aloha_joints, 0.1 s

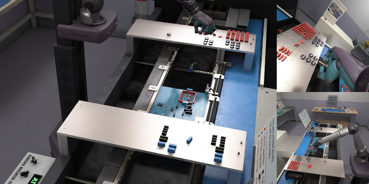R joints -1 32 -4 92 8 17 -8, 657 -1 302, 3 0 -100, 100 -1 3, 10, tips 18 28 105, 18 64 107, 6 43 73, -10 40 65, -21 40 59. Torso joints 744. Base. Camera 823 -1840 1196, -22 79 -57, 96 27 1
[-0.015, 0.553, -0.064, 1.610, 0.148, 0.300, -0.145, 0.11, 0.018, 0.028, 0.105, 0.018, 0.064, 0.107, 0.006, 0.043, 0.073, -0.010, 0.040, 0.065, -0.021, 0.040, 0.059, 0.744, 0.000, 0.000, 0.000]

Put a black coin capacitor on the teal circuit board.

[-0.203, 0.594, -0.170, 1.581, 0.114, 0.296, 0.000, 0.13, 0.017, 0.027, 0.106, 0.018, 0.067, 0.107, 0.007, 0.043, 0.074, -0.010, 0.040, 0.066, -0.021, 0.039, 0.059, 0.744, 0.000, 0.000, 0.000]
